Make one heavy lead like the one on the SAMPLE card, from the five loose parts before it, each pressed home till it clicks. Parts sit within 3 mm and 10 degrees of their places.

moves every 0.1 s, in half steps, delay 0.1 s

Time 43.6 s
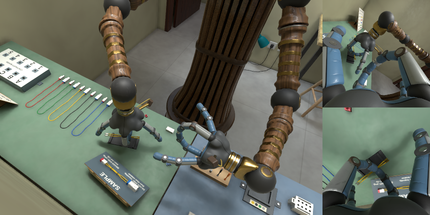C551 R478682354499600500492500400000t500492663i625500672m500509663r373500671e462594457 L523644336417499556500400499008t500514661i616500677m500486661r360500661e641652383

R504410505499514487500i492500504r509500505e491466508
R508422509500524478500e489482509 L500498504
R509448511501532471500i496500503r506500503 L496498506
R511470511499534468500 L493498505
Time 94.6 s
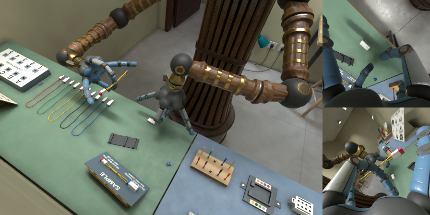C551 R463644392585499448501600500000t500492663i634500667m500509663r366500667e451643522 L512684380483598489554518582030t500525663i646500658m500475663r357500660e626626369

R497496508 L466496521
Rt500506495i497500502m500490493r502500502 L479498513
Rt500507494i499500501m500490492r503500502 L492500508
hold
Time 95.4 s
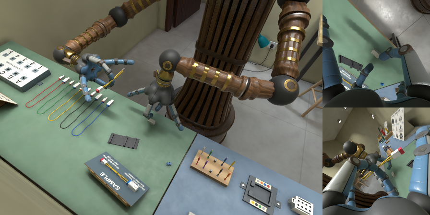C551 R461644395586500448500600500000t500492663i636500666m500509663r368500668e451642523 L503684385482598490554519582030t500525663i646500658m500475663r357500660e618626371

Ri503500497m500494495r497500498
Rt500505496i502500498m500493495r499500499
Ri498500501m500492494r501500501
hold
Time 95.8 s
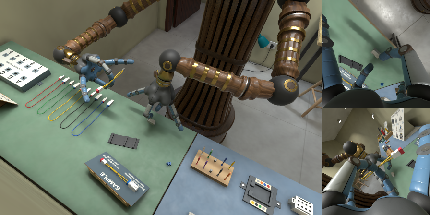C551 R461644395586500448500600500000t500492663i637500665m500509663r366500667e451642523 L503684385482598490554519582030t500525663i646500658m500475663r357500660e618626371

Rt500506495i495500503m500491493r502500502 L502502499502500499500
Rt500507494i496500503m500490492r503500502 L499506498502500495500
L495514498504500490500
Rt500508494i497500502m500488491 L492520497507500486500
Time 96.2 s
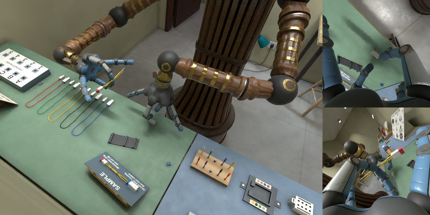C551 R461643395586500448500600500000t500492663i632500668m500509663r369500669e451642523 L502686384486599492555515582030t500525663i646500658m500475663r357500660e615625371

Rt500506495m500491493r501500501 L491524495511500485500
Rt500503497i501500500m500495496r499500499 L491526493511500485500
Ri504500497r497500498 L491530495507500486500
L495536498503500492500
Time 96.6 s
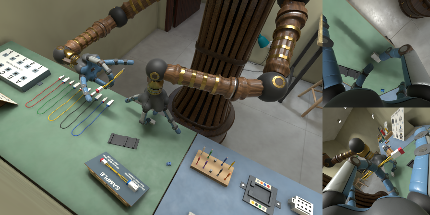C551 R461644394586500448500600500000t500492663i632500668m500509663r368500669e451642523 L500693383498600499556502583030t500525663i646500658m500475663r357500660e606625375

L500536500502500495500e483506512
Rt500505496m500493495r499500499 L504528500e490504507
L502514499
Rt500506496i499500501m500492494r501500500 L503506501
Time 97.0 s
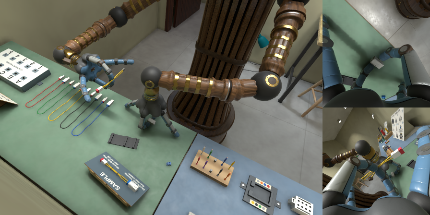C551 R461644395586500448500600500000t500492663i634500667m500509663r366500667e451642523 L500699383500600500556499583030t500525663i646500658m500475663r357500660e604626376

Rt500506495m500491493r501500501
Rt500507495i498500502m500490493r502500501 Lt500501501
Rt500507494i498500502m500489491r502500502
Rt500508494i497500502m500488491r503500502 Lt500496501m500504501r497500497
Rt500505496m500492494
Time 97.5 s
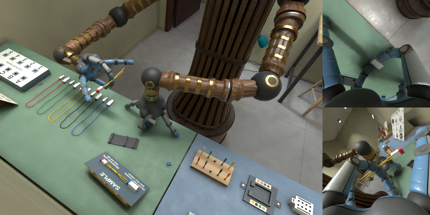C551 R461644395586500448500600500000t500492663i631500669m500509663r369500669e451642523 L500699383500600500556500583028t500524662i646500658m500476662r357500660e604626376

Rt500503498i501500499m500495497r499500499 Lt500496501m500504501
Ri504500497r496500497 Lt500496500m500505500r497500497
Rt500504497i505500497m500494496 Lt500495500m500505500
Lt500495500m500504500
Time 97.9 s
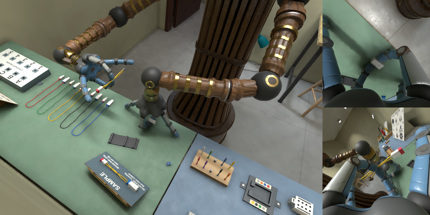C551 R461644395586500448500600500000t500492663i633500668m500509663r367500668e451642523 L500699383500600500556500583018t500518662i646500658m500481662r358500661e604626376

Rt500505496i501500500m500493494 Lt500500499m500501500
Lt500498498i496500503m500505497r498500498
Rt500506495i499500500m500491493r501500501 Lt500496496i493500506m500508494r502500502
Ri501500499r502500502 Lt500495496i492500506m500509494r506500505
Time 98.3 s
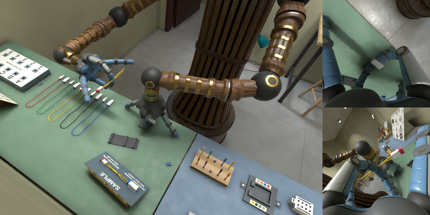C551 R461644395586500448500600500000t500492663i634500667m500509663r366500667e451642523 L500699383500600500556500583015t500517662i642500660m500483662r359500662e604626376

Rt500507494i500500499m500490492r503500502 Lt500495497i492500506r508500506
Ri496500502m500489491r503500502 Li492500506r509500507
Li492500506r509500507
Ri496500503m500490492r502500501
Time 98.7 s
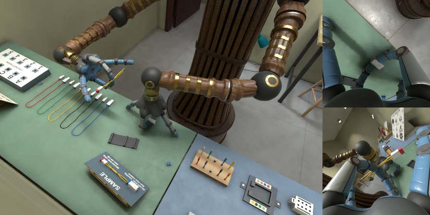C551 R461643395586500448500600500000t500492663i632500668m500509663r369500669e451642523 L500699383500600500556500583014t500517662i639500663m500483661r362500664e604626376

Rt500504497i499500501m500494496r501500500 Li492500506r508500506
Rt500503497i502500499m500495496r497500498 L503496501t500491494m500513491r507500505
Ri504500497r495500497 L503486501t500487490m500519485
Rt500504497m500494496 L504472500t500487490i492500505m500520485
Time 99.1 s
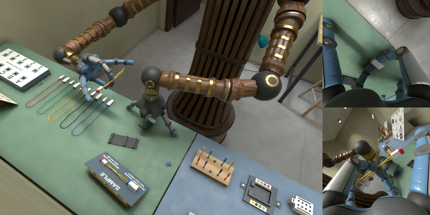C551 R461644395586500448500600500000t500492663i631500669m500509663r368500668e451642523 L500698383500600500556500583013t500516661i635500666m500483661r366500668e604626376

Rt500505496m500493495 L506456498t500487490i492500505r502500501
L507440497i492500505
Rt500506496i499500501m500492494r501500501 L508428499i492500505r498500499e499466487
R504498500t500506495m500491493r502500501 L508414499501498502500i493500504e499458483
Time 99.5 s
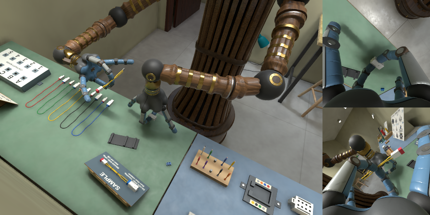C551 R461643394586500448500600500000t500492663i634500666m500509663r366500667e451642523 L501688383500600500556500583013t500516661i625500673m500483661r375500673e605623374

R507498497i497500502m500490492r503500502 L509400496503494503500e502460484
R509498492t500507494i497500502m500489491 L514406492511488506500e515474485
R512496488t500508494i497500502r502500501 L517422488519478514500e535496485
R515498485i497500502m500488491r503500502 L518446486525470518500e547518489
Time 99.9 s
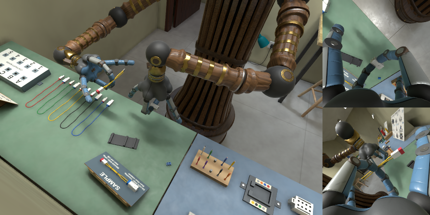C551 R462643393586500448500600500000t500492663i631500668m500509663r368500669e451642522 L503668381495600505550498587013t500516661i620500676m500483661r372500672e608615370

R518498481t500505496i499500501m500492494r501500501 L519468488526468520500
R518498477t500503497i502500499m500495496r498500499 L517482488526468521500
R521498474i504500497r496500497 L515486489528468521500
R523498473 L516486491528468521500
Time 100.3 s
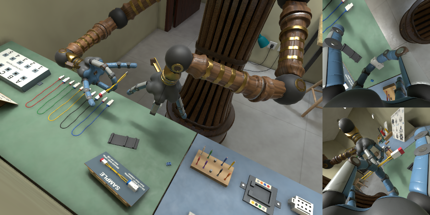C551 R465643388586500449500600500000t500492663i631500669m500509663r369500669e451642519 L505661379477595520529487595013t500516661i620500676m500483661r372500672e620622368

R523498473t500505496i503500498m500493495r497500498e502496473 L518486490526468521500
R525498472498502501500e499494472 L518486490526468521500
R524498470t500506496i500500501m500492494r501500500 L518488490526468521500
R525498472t500506495i498500501m500491493r502500501 L515488489526470521500
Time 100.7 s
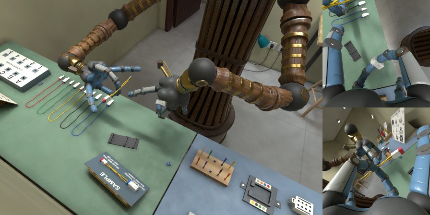C551 R470644381586500448500600500000t500492663i635500666m500509663r366500667e452642514 L508657377454583531506468594013t500516661i620500676m500483661r372500672e635638373

R525498472 L516486491528470519500e543554530
R523498473t500507495i500500499m500489492r502500501 L518486490531472517500e539550531
R522498471t500507494i498500501m500488491r503500502 L518486490536476517500
R524498470 L517486488539480516500
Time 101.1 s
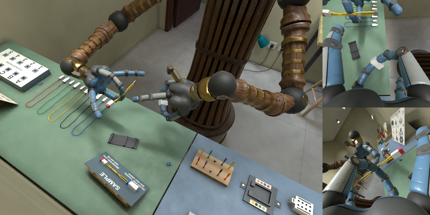C551 R474644375586500448500600500000t500492663i633500667m500509663r368500668e453642510 L510654375438570536494449586013t500516661i620500676m500483661r372500672e643647378

R524498470i496500503r502500502 L515488489540484513500
R525498472t500505496i498500501m500493494r500500501 L513488490542486512500
R523498473t500503497i502500499m500495496r498500499 L513488490542486512500
R523498473i505500497r496500497 L516488491542488512500
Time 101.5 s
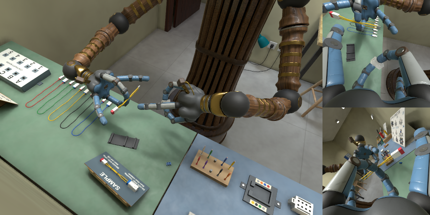C551 R480644368586500448500600500000t500492663i630500669m500509663r369500669e454642503 L513651372426547547490422562013t500516661i620500676m500483661r372500672e647659388

R523498473t500504497m500494496 L516488491542488512500
R525498472m500493495e504490468 L514488492542486512500
R522498471t500505496m500492494 L514488492542486512500
R522498471t500506496i499500501m500491494r501500501 L512488493542488512500e505530537
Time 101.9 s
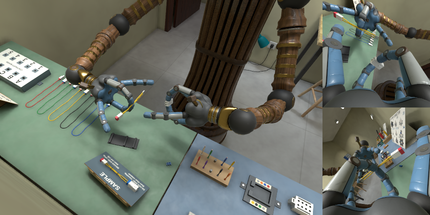C551 R484644362586500448500600500000t500492663i634500667m500509663r366500667e455641499 L515648370418527551492407537013t500516661i620500676m500483661r372500672e648665395

R523498473 L510486493542488512500
R523498473t500507495i497500502m500490492r502500502 L498488501540488511500
R520498476t500507494i498500501m500489491r503500502 L478490514533490510500
R516498482e516506471 L464494522520494507500
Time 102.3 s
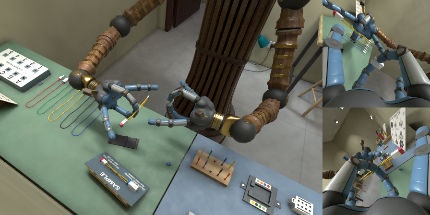C551 R489644356586500448500600500000t500492663i632500668m500509663r367500668e457640494 L515645369412505548498400506013t500516661i620500676m500483661r372500672e648673404

R512498486t500508493i498500501m500487490r501500500e518510475 L462496523
R509498492i497500502r502500501e514508481 L473498518503498501500
R506498498t500507494m500489491 L489498509
Rt500504496i500499500m500493495r500499500
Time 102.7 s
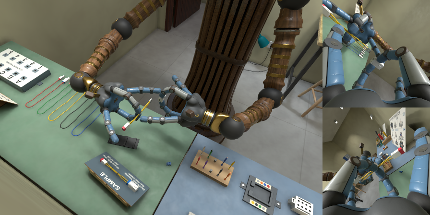C551 R490644353586500448500600500000t500492663i630500670m500509663r370500669e460641490 L508644373412500547500400499013t500516661i620500676m500483661r372500672e645675407

Rt500504497i504500498m500494496r497500498
Ri505500496r495500497
R503498501t500505496m500493495
Li505500496
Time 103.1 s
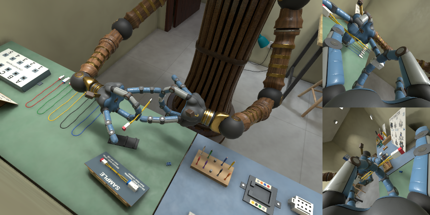C551 R491644353585500448500600500000t500492663i633500668m500509663r367500667e460642490 L508644373411500546500400500013t500516661i620500676m500483661r372500672e645675407

Rt500506495i501500500m500491493r501500500
hold
Ri498500502m500490492r502500501 Li508500495
Rt500507494m500489491 Li508500494
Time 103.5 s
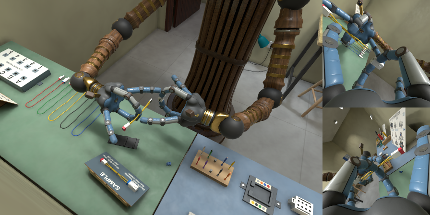C551 R491644353585500448500600500000t500492663i635500667m500509663r367500667e460642490 L508644373411500546500400500013t500516661i624500672m500483661r372500672e645675407

Rt500508494m500488491r502500502 Li508500494
Li508500494
Ri498500501r503500502 Li510500493
Rt500505496i499500500m500492494r501500501
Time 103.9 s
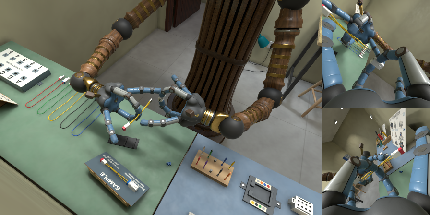C551 R491644353585500448500600500000t500492663i632500668m500509663r369500669e460642490 L508644373411500546500400500013t500516661i636500664m500483661r372500672e645675407

Rt500503497i501500499m500494496r498500499
Ri503500498m500494495r496500497
Rt500504496i503500498m500493494
hold
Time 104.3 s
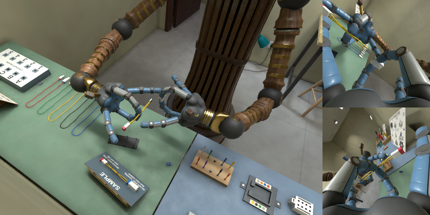C551 R491644353585500448500600500000t500492663i634500667m500509663r367500668e460642490 L508644373411500546500400500013t500516661i640500661m500483661r372500672e645675407

Rt500505496m500492494r495500496
Rr495500496
Rr496500496
Rr496500496
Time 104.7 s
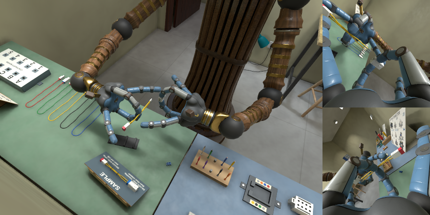C551 R491644353585500448500600500000t500492663i634500667m500509663r362500664e460642490 L508644373411500546500400500013t500516661i640500661m500483661r372500672e645675407

Rr496500496
Rr498500498
Rr500500499
hold
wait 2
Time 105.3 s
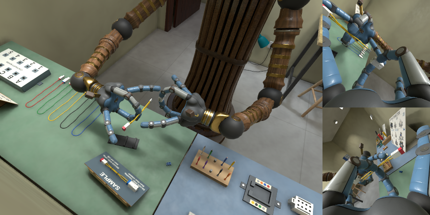C551 R491644353585500448500600500000t500492663i635500667m500509663r360500661e460642490 L508644373411500546500400500013t500516661i640500661m500483661r372500672e645675407

L497498503
L491498504498500501500
L485498506
L482500508
L480500509
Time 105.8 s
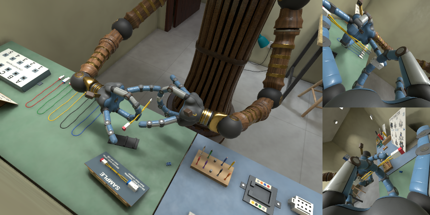C551 R491644353585500448500600500000t500492663i635500667m500509663r360500661e460642490 L506644374411500546500400500013t500516661i640500661m500483661r372500672e644674407

L483498505
L489498500
L495498498
L499498498
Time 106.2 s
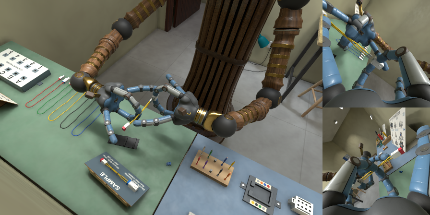C551 R491644353585500448500600500000t500492663i635500667m500509663r360500661e460642490 L502644374412500547500400500013t500516661i640500661m500483661r372500672e641673405

hold
hold
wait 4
L502498499
L499498498499500503500
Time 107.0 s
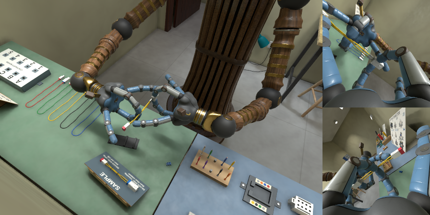C551 R491644353585500448500600500000t500492663i635500667m500509663r360500661e460642490 L501644374411500546500400500013t500516661i640500661m500483661r372500672e641673405

L499498498
hold
L501498497
L500498496
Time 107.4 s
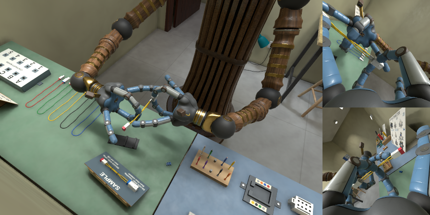C551 R491644353585500448500600500000t500492663i635500667m500509663r360500661e460642490 L501644373411499546501400501013t500516661i640500661m500483661r372500672e641673405

L499498494
L498498494
L497498493
L496498491
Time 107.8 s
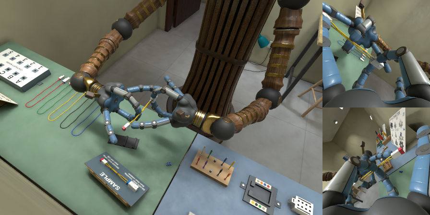C551 R491644353585500448500600500000t500492663i635500667m500509663r360500661e460642490 L500644371411499546501400501013t500516661i640500661m500483661r372500672e640672403

L497498493
L500498496
hold
hold
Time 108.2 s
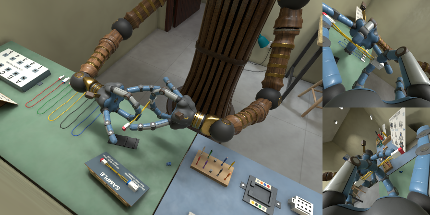C551 R491644353585500448500600500000t500492663i635500667m500509663r360500661e460642490 L499644370411499546501400501013t500516661i640500661m500483661r372500672e639671402

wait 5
L502498499t500500501i505500497m500501500r483500486
L504498498t500499500i503500499m500503499r486500490
L506498498i499500502r492500494
L506498498t500498498i493500506r499500499
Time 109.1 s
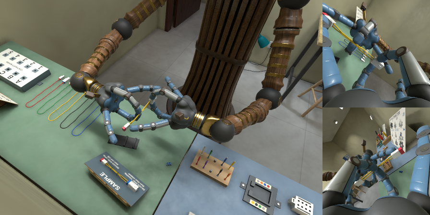C551 R491644353585500448500600500000t500492663i635500667m500509663r360500661e460642490 L499644370411499546501400501015t500517663i644500659m500482663r361500664e639671402

L506498498i492500506r503500502
L507498497i492500506r504500503
L507498497i492500506r505500504
L506498498i492500505r505500503
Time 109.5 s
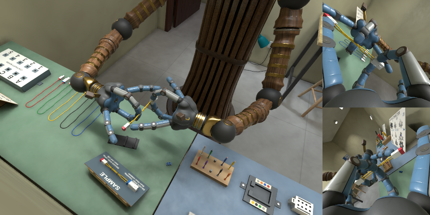C551 R491644353585500448500600500000t500492663i635500667m500509663r360500661e460642490 L500644369411499546501400501015t500517662i636500665m499482663r364500666e640671402

L506498498i493500504r502500501
L506498498
L509500496500502500500i498500501m501504497r503500502
L513500490
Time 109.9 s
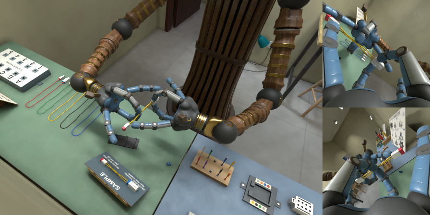C551 R491644353585500448500600500000t500492663i635500667m500509663r360500661e460642490 L501644368411499546501400501015t500517662i627500671m499482663r367500668e640671402

L517498484500502500500
L517498480501504502500e503484477
L517498478e501482476
L516498476500504500500
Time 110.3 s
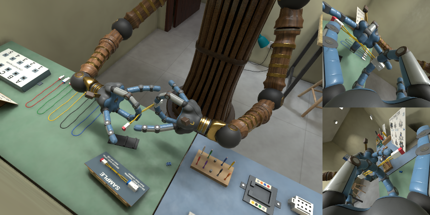C551 R491644353585500448500600500000t500492663i635500667m500509663r360500661e460642490 L504644365412498548502400500015t500517662i627500671m500483662r371500671e641669400

L514498477
L511498476499504498500
L507498475
L506498473500502500500
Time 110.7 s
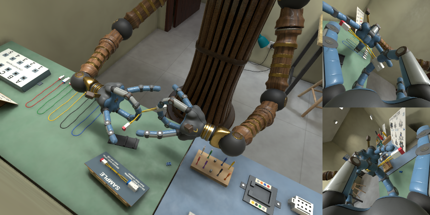C551 R491644353585500448500600500000t500492663i635500667m500509663r360500661e460642490 L507644359414499551502400500015t500517662i627500671m500483662r371500671e640665395

L504500479500502500500
L504496483500502500500
L503496492
L501498497
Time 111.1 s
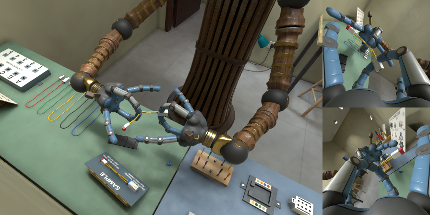C551 R491644353585500448500600500000t500492663i635500667m500509663r360500661e460642490 L507644354415499552502400500015t500517662i627500671m500483662r371500671e639663392

hold
hold
Lt500496497i501500500m501505497
Lt500492494m500512492
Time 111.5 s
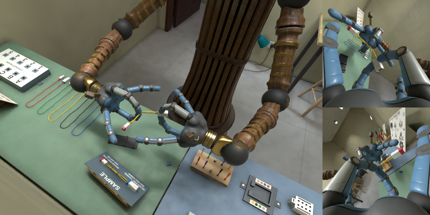C551 R491644353585500448500600500000t500492663i635500667m500509663r360500661e460642490 L507644354415499552502400500015t500517662i627500671m500483662r371500671e639662392

Lt500487490i498500501m500519485r501500501
Lt500486489i494500503m500521483r504500502
L499498503500502500500i492500504
Li493500504r504500502
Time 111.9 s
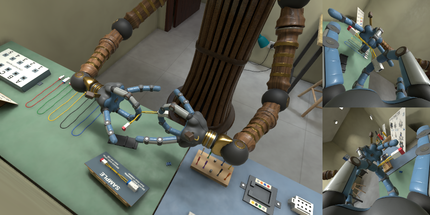C551 R491644353585500448500600500000t500492663i635500667m500509663r360500661e460642490 L507644354415499552502400500013t500516661i624500673m500483662r374500672e638662392

L499498503i494500503r505500503
L499498503i496500502r506500503
L499498503
L499498503500502500500
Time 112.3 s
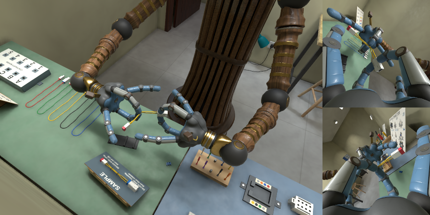C551 R491644353585500448500600500000t500492663i635500667m500509663r360500661e460642490 L507644354415499553501400500013t500516661i617500676m500483662r380500675e638662391

Li499500501r503500501
hold
hold
L497498503
